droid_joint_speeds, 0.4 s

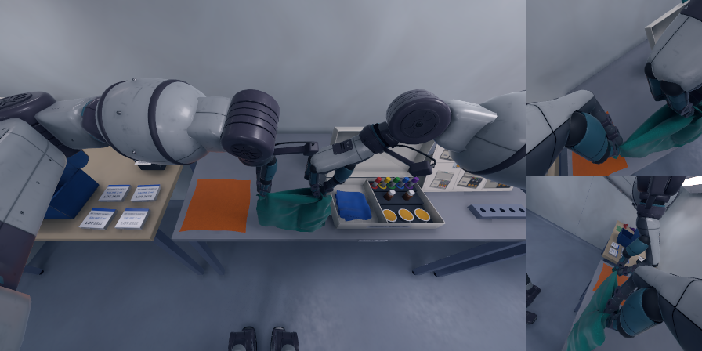R joints 95 73 -84 137 100 -56 -20, 423 -160 271, 0 0 -100, 16 99 0, 0, tips 24 51 153, 36 65 155, 6 60 154. L joints 95 34 -83 139 65 -101 100, 428 -5 266, -23 -1 -97, -97 0 23, 0, tips 17 -50 153, 29 -61 154, 7 -62 156. Torso joints 545. Base. Head 0 50. Camera 136 0 670, 64 0 -77, 0 -100 0

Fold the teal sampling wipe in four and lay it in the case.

[0.00, 0.00, 0.00, 0.00, 0.00, 0.00, 0.00, 1.00, 0.000, 0.000, 0.000, 0.000, 0.000, 0.000, 0.000, 0.000, 0.000, 0.00, 0.00, 0.00, 0.00, 0.00, 0.00, 0.00, 1.00, 0.000, 0.000, 0.000, 0.000, 0.000, 0.000, 0.000, 0.000, 0.000, 0.000, 0.000, 0.000, 0.000, 0.00, 0.00]
